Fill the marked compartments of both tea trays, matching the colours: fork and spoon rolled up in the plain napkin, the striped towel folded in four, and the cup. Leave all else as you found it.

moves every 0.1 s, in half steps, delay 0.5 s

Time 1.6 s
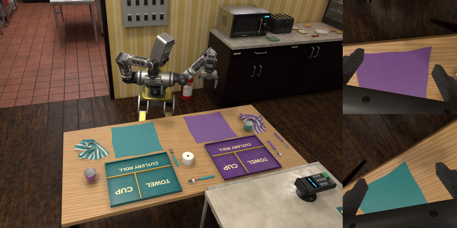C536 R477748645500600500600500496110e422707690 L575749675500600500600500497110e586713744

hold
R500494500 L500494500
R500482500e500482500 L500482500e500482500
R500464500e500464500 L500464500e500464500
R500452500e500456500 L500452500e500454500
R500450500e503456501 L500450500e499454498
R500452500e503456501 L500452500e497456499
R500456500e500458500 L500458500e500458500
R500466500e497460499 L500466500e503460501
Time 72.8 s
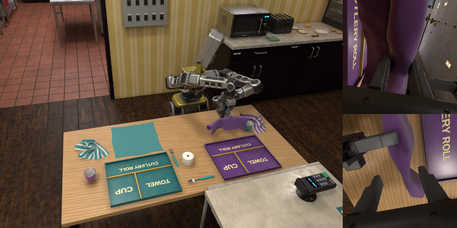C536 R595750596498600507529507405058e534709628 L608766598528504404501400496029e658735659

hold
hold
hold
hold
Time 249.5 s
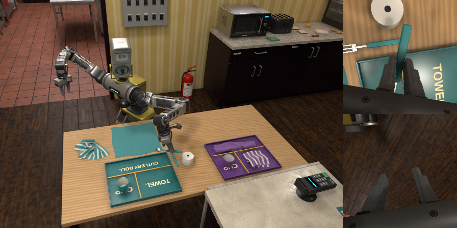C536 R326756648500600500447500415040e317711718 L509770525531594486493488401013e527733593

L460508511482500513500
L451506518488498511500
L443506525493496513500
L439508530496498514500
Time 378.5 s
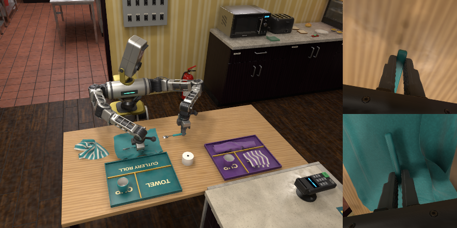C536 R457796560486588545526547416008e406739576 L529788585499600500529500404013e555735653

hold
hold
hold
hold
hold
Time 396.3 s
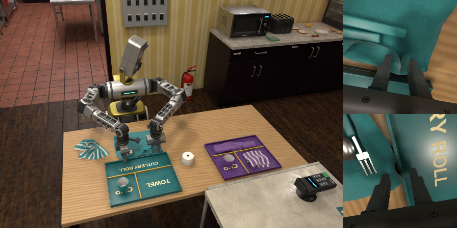C536 R440794532500600500529500404027e382730573 L486797552500600500596500528022e522732614

R499500503500500500495 L500500500500500500497
R500500504
R498500505500500500497 L500500500500500500497
hold
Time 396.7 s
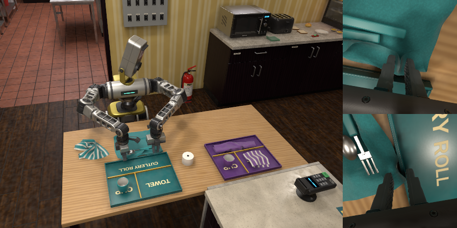C536 R440794532500600500529500404017e381730573 L486797552500600500596500528012e522732614

R498500501500500500497
hold
L500500500500500500497
hold
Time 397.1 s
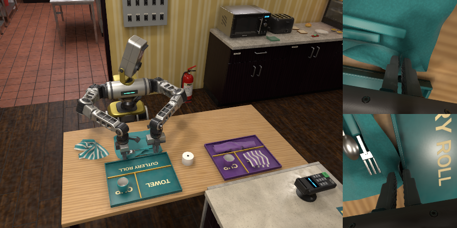C536 R440794533500600500529500404007e380730573 L486797552500600500596500528002e522732614

R500500500500500500497
L500502500500500500504
hold
R500500500500500500504
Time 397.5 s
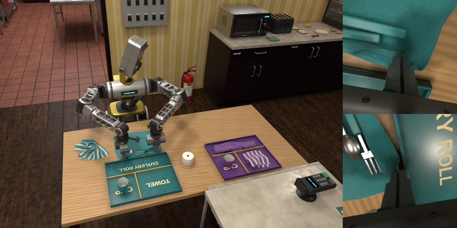C536 R440794533500600500529500404002e380730573 L486797552500600500596500528002e522732614

L500500500
R500498500497500499500e497488504 L500498500
R499496503495500498500e491484505 L500496500
R498490505489500497500 L499492503
R497486506484502495500 L499486503501498502500
R495480507478502494500 L497482504
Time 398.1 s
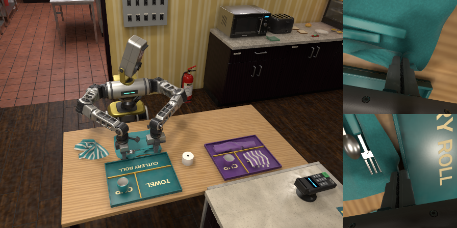C536 R440794534500600500529500404002e380730573 L486797552500600500596500528002e522732614

R494480510475500493500 L498482505
R492482514473500492500 L497484511
R491486517472500491500 L497484515
R491488521472500491500 L495486516
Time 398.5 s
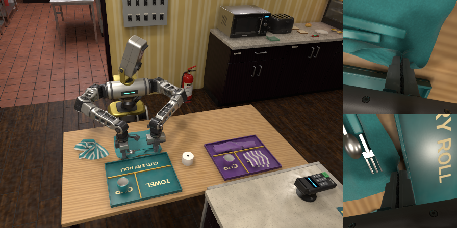C536 R439791535503599490528489405002e376726574 L486795553500600501596500529002e522731614

R489490522470500492500 L494488517
R490494519471500493500 L495490519
R490498519473500492500 L496494521
R491504521475500491500 L494500522e508488509
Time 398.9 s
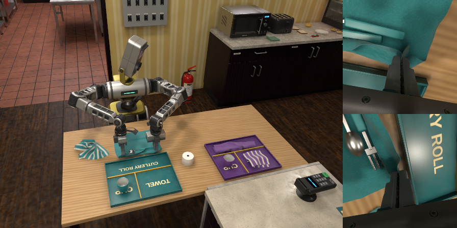C536 R438788538509595469527468409002e367720577 L485792555499600500596500529002e523729616

R489508522475500491500 L494502522
R488510520475500493500 L494504522
R490510519475500493500 L494506522
R492512518475500493500e503506496 L492508523
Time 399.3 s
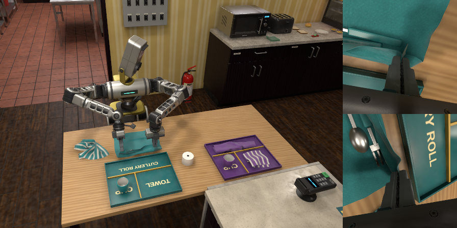C536 R436786542514587452525450417002e361716580 L484790559500600500596500529002e525727618

R494514517479502496500 L494510522
R494514515484500495500 L494512522
R493514513485500494500 L496514521
R493512513486500496500 L495512516
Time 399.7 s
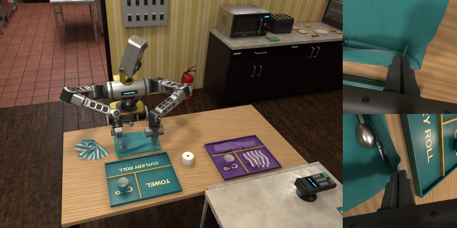C536 R433788546519575437522434428002e357717581 L483791563500600500596500529002e527726619

R496508509490500499500 L497510511
R498504505495500498500 L499506507
L499502503
hold
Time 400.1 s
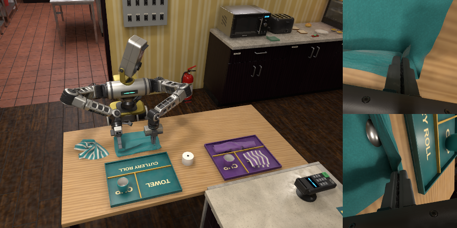C536 R432792550522564426518423439002e358720579 L481793569499600500596500529002e529726621

hold
R499500498500500500514 L500500500500500500518
hold
hold
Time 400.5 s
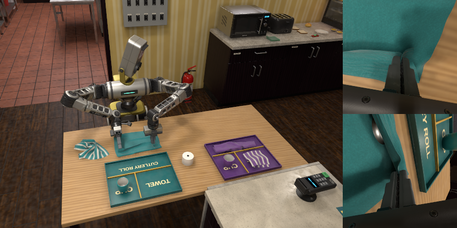C536 R431792551523561424517421442002e359721578 L481795570499600500596500529002e530726621

hold
hold
hold
hold
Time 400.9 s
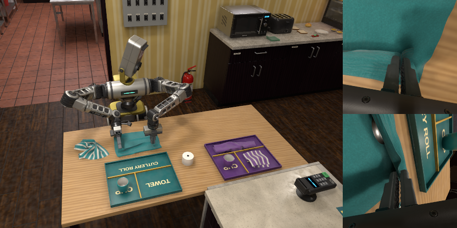C536 R431792551523561424517421441016e359721579 L481795570499600500596500529020e530726621

R500498504 L500494500
R499496507503500501500 L500488500
R497490511504500503500 L499480503
R495486516504500503500 L499472503499502498500
R496484521506500503500 L497470504497506499500
R496486521509500504500 L495474507500512500500
R496488521511500503500 L494482515500518500500
R496492521514500504500 L494488517500526500500e502490508
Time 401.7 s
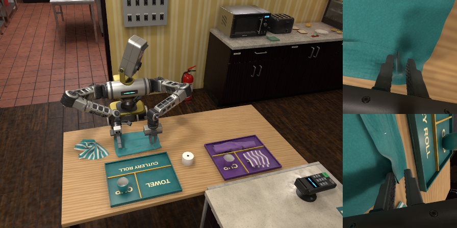C536 R431792552523562425518422441016e358720579 L481793570499600501596500529020e530725622

R497494520516500505500e496480514 L493492520500530500500
R497494520519500505500 L491494521500532500500
R498494522517500506500 L493494520500534500500
R498494522516500505504 L493494520500534500500
